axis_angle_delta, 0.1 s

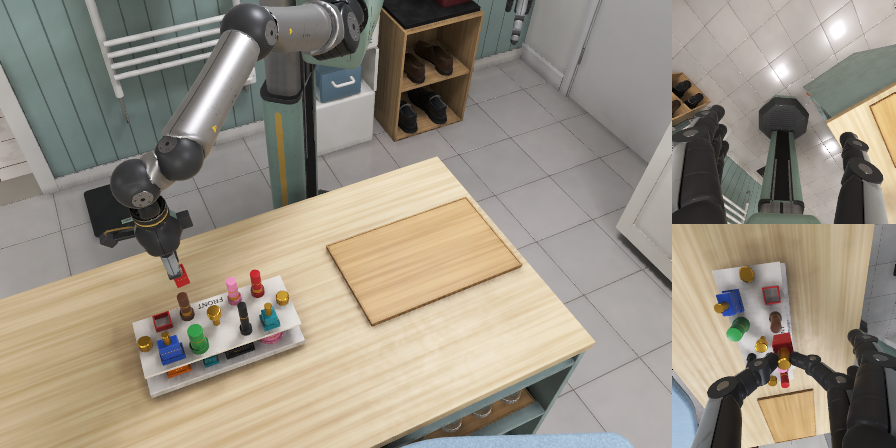R -76 -835 224, 2 11 -99, -56 83 8, 9, tips 0 -14 144, 23 78 145, 0 13 146, -23 82 143. L 485 29 315, 0 0 -100, 0 -100 0, 126, tips 0 76 145, 23 -74 147, 0 -74 147, -23 -74 147. Base. Camera 378 -1441 1122, -16 65 -75, 97 24 0

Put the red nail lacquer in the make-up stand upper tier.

right position: -2.7 -2.9 -1.4; rotation: 0.82 0.57 0.02 0.1; gripper: 0.0; thumb: 0.0 1.1 -0.4; index: 0.0 0.0 0.0; middle: 0.0 -1.7 -0.7; ring: 0.0 0.0 0.0
left position: 0.0 0.0 0.0; rotation: 0.93 -0.35 -0.08 0.1
base: 0.0 0.0 0.0
